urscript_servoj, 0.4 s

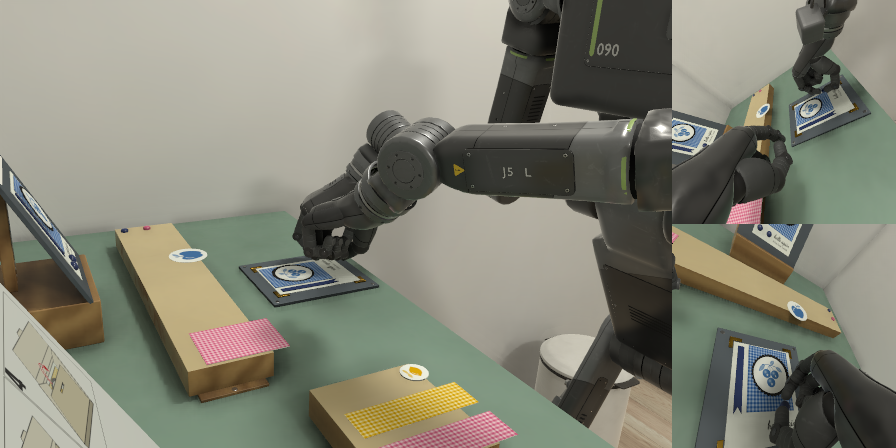R joints -6 13 -6 119 -11 -83 40, 381 -278 35, 0 0 -100, 86 -50 1, 2, tips 18 33 106, 19 57 108, 6 43 69, -10 41 61, -21 40 55. L joints 65 19 -87 83 79 -39 -17, 460 -77 91, 3 -12 -99, -25 96 -12, 0, tips 33 -78 95, 28 -109 121, 5 -41 64, -10 -38 59, -22 -38 55. Torso joints 396. Base. Camera 810 545 402, -46 -83 -32, -88 47 4
servoj([-0.0970, 0.2279, -0.1096, 2.0792, -0.1993, -1.4479, 0.6906]) # right
rq_move(250) # right
set_thumb([0.018, 0.033, 0.106]) # right
set_index([0.019, 0.057, 0.108]) # right
set_middle([0.006, 0.043, 0.069]) # right
set_ring([-0.010, 0.041, 0.061]) # right
set_little([-0.021, 0.040, 0.055]) # right
servoj([1.1305, 0.3349, -1.5193, 1.4403, 1.3802, -0.6756, -0.3011]) # left
rq_move(255) # left
set_thumb([0.033, -0.078, 0.095]) # left
set_index([0.028, -0.109, 0.121]) # left
set_middle([0.005, -0.041, 0.064]) # left
set_ring([-0.010, -0.038, 0.059]) # left
set_little([-0.022, -0.038, 0.055]) # left
set_torso([0.396])
set_base([0.000, 0.000, 0.0000])

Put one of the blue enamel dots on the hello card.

servoj([-0.1531, 0.2036, -0.1622, 2.1115, -0.2595, -1.4413, 0.7336]) # right
rq_move(255) # right
set_thumb([0.018, 0.035, 0.106]) # right
set_index([0.019, 0.054, 0.106]) # right
set_little([-0.021, 0.040, 0.056]) # right
servoj([1.1303, 0.3350, -1.5196, 1.4403, 1.3792, -0.6751, -0.3008]) # left
set_index([0.028, -0.109, 0.122]) # left
set_little([-0.021, -0.038, 0.055]) # left
set_base([0.000, 0.000, -0.0001])
